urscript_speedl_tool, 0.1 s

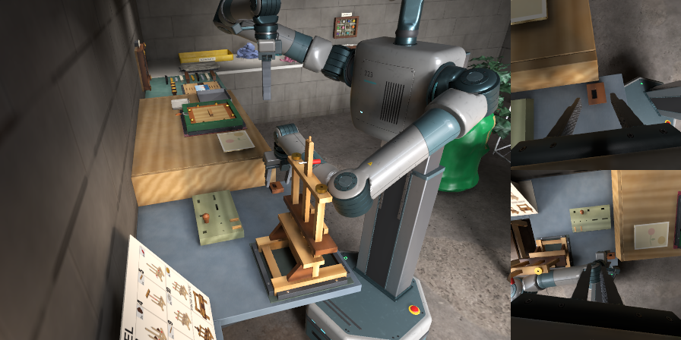R 26 328 1028, 0 100 0, -1 0 100, 21. L 66 708 1121, -10 93 36, 97 0 26, 70. Base. Camera 759, -1 50 86, 100 3 0

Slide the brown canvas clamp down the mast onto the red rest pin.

speedl(in_tool([0.045, -0.025, 0.074, 0.00, 0.00, -0.04]), a=5) # right
rq_move(212) # right
speedl(in_tool([0.004, 0.006, 0.028, 0.00, 0.00, 0.00]), a=5) # left
rq_move(116) # left
set_base([0.000, 0.000, 0.00])
